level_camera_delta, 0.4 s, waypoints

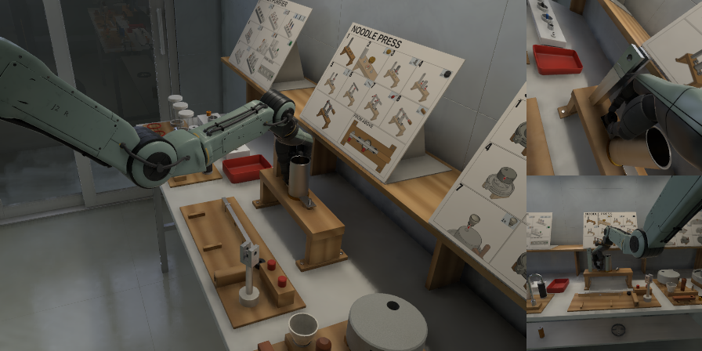R 85 600 1102, 0 100 0, 51 0 86, 9, tips 11 36 149, 26 75 150, 8 54 84, -14 50 75. Camera 746, 1 49 87, 100 -2 0

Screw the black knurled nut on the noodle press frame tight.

R499500500500500500502t508496500i495504500m500500500r500500500
